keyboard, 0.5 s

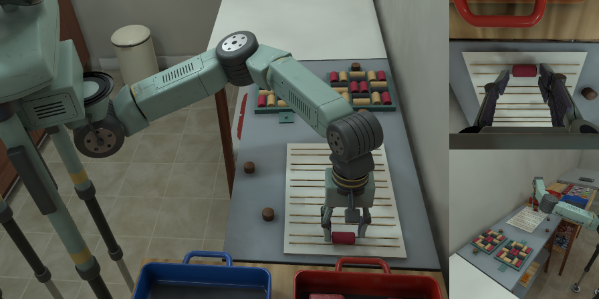R 160 747 572, 0 100 1, -99 0 13, 54. Base. Camera 795, -7 66 74, 99 11 0

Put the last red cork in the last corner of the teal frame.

> f4 x13
